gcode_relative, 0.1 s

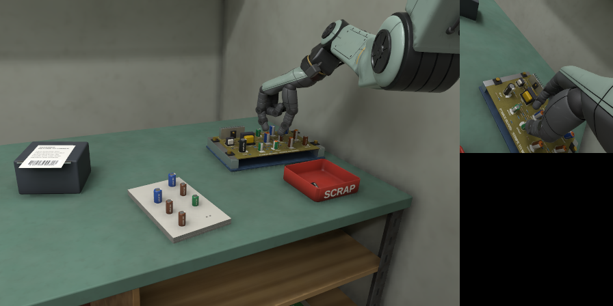R 681 -100 871, 4 3 -100, 85 53 5, 12, tips 19 34 148, 21 78 150, 8 52 88, -13 49 79. Camera -141 365 1177, 85 -36 -38, -37 -93 5

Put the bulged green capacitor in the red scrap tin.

G91 G1 X0.5 Y-0.9 Z-10.0 A-0.3 B-0.1 C-0.5 S12.1
